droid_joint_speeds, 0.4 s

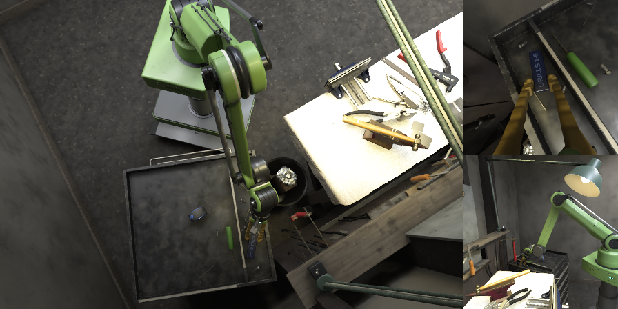R joints 54 51 157 -19 61 37, 450 -682 26, 4 -55 -83, -100 -8 0, 32. Torso joints 276. Camera 354 -631 1326, -5 19 -98, 97 25 -1

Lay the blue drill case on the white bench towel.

[0.00, 0.00, 0.00, 0.00, 0.00, 0.00, 0.99, 0.000]
